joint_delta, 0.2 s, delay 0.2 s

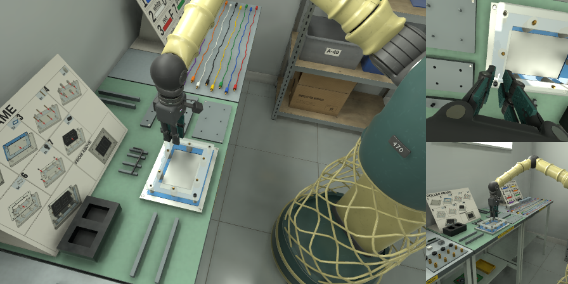R joints 126 47 42 105 109 66 86, 730 -302 928, -1 0 -100, 67 74 0, 18. Torso joints 606. Base. Camera 843 234 1568, -26 -57 -77, -94 34 6

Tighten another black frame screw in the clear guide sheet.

R476528539502475529027500 B500500500
